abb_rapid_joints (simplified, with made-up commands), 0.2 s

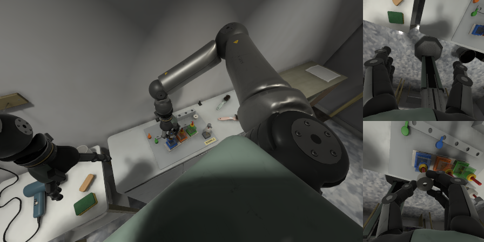R joints 100 40 -125 114 -65 -4 -123, 444 -239 178, -3 -7 -100, 23 -97 6, 30, tips 0 -21 145, 23 14 144, 0 26 147, -23 13 144. L joints 122 33 -107 131 -73 20 -83, 391 125 381, 0 0 -100, 0 -100 0, 126, tips 0 76 145, 23 -74 147, 0 -74 147, -23 -74 147. Torso joints 884. Base. Head -39 53. Camera 113 -47 802, 46 -38 -80, -63 -78 0
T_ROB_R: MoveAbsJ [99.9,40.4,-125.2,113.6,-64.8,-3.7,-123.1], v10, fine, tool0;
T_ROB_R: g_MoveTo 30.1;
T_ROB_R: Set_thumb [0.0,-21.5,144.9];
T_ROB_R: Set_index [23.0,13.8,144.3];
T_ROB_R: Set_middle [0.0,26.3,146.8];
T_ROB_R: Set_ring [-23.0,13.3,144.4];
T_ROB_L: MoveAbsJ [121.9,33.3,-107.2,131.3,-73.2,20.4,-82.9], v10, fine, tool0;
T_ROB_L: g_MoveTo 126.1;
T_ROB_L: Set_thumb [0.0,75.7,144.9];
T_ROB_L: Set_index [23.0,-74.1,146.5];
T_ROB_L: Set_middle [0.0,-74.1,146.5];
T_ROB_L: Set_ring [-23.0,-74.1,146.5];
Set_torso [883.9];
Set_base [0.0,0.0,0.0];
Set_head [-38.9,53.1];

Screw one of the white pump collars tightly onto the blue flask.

T_ROB_R: MoveAbsJ [99.4,39.7,-125.3,112.6,-64.7,-3.8,-123.3], v30, fine, tool0;
T_ROB_R: g_MoveTo 15.1;
T_ROB_R: Set_thumb [0.0,-10.5,140.9];
T_ROB_R: Set_index [23.0,14.8,144.3];
T_ROB_R: Set_middle [0.0,8.3,140.8];
T_ROB_R: Set_ring [-23.0,14.3,144.4];
Set_base [-0.1,-0.2,0.0];
